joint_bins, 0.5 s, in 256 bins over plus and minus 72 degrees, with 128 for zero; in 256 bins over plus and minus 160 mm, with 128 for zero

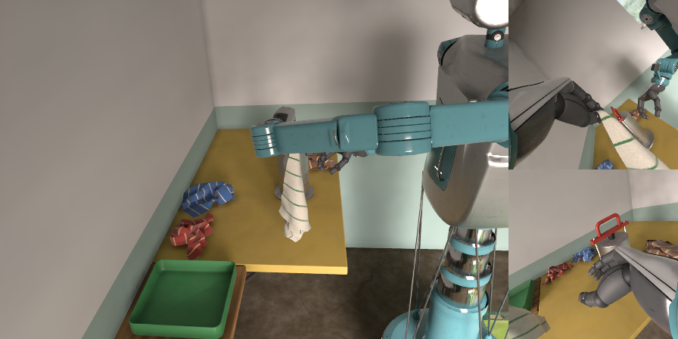R joints -9 18 -29 129 -29 -55 114, 425 -126 194, 64 59 -49, 66 -75 -6, 39, tips 15 20 124, 21 74 125, 4 74 125. L joints 106 33 -119 68 11 62 78, 526 70 400, -4 -63 -78, 7 78 -63, 0, tips 14 -40 125, 24 -47 125, 4 -47 126. Torso joints 391. Base. Camera 447 1077 865, 15 -86 -48, -99 -13 -8

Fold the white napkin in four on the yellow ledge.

139 142 124 112 149 158 126 103 128 128 128 128 128 128 128 128 128 125 113 127 103 120 161 128 0 128 128 128 128 128 128 128 128 128 128 128 128 128
